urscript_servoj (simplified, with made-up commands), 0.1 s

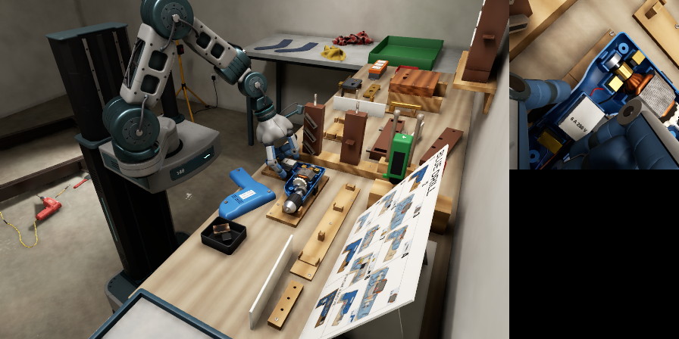R joints 50 -121 23 119 21 21 142, 407 214 59, 40 13 -91, 15 -99 -7, 76, tips 0 -45 155, -16 0 121, 0 49 159, 23 0 94. Torso joints 575. Base. Camera 884 -537 624, -53 65 -55, 79 62 -3
servoj([0.8743, -2.1137, 0.3945, 2.0819, 0.3742, 0.3684, 2.4810])
rq_move(134)
set_thumb([0.000, -0.045, 0.155])
set_index([-0.016, 0.000, 0.121])
set_middle([0.000, 0.049, 0.159])
set_ring([0.023, 0.000, 0.094])
set_torso([0.575])
set_base([0.000, 0.000, 0.0000])

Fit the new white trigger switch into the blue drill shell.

servoj([0.8730, -2.1133, 0.3966, 2.0806, 0.3747, 0.3681, 2.4819])
rq_move(93)
set_thumb([0.000, -0.064, 0.155])
set_index([-0.024, 0.000, 0.104])
set_middle([0.000, 0.054, 0.159])
set_ring([0.024, 0.000, 0.099])
set_base([0.000, 0.000, 0.0004])
